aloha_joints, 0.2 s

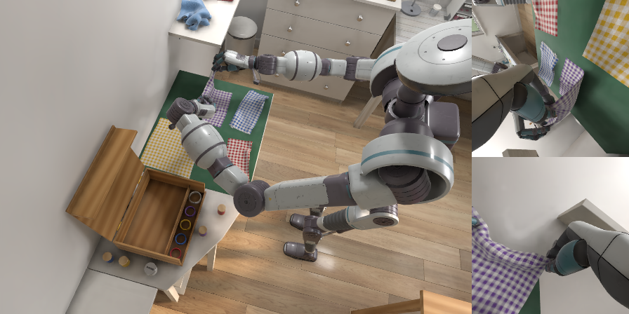R joints 24 46 -18 106 -9 -26 56, 766 -359 153, 69 4 -72, 72 3 69, 0, tips 20 52 154, 30 67 156, 5 61 154. L joints 66 11 -47 67 95 -81 -167, 761 -157 141, 34 -84 -42, 91 19 36, 0, tips 18 -47 154, 30 -59 154, 5 -62 155. Torso joints 522. Base. Camera 440 741 1328, 7 -49 -87, -95 -29 9
[1.155, 0.199, -0.820, 1.164, 1.652, -1.413, -2.915, 0.00, 0.018, -0.047, 0.154, 0.030, -0.059, 0.154, 0.005, -0.062, 0.155, 0.416, 0.800, -0.308, 1.853, -0.149, -0.451, 0.970, 0.00, 0.020, 0.052, 0.154, 0.030, 0.067, 0.156, 0.005, 0.061, 0.154, 0.522, 0.000, 0.000, 0.000]

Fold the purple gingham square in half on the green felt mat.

[1.158, 0.192, -0.820, 1.145, 1.652, -1.414, -2.927, 0.00, 0.022, -0.059, 0.150, 0.029, -0.054, 0.152, 0.006, -0.058, 0.153, 0.424, 0.793, -0.313, 1.839, -0.151, -0.445, 0.967, 0.00, 0.022, 0.064, 0.150, 0.029, 0.058, 0.153, 0.006, 0.059, 0.153, 0.522, 0.000, 0.000, 0.000]
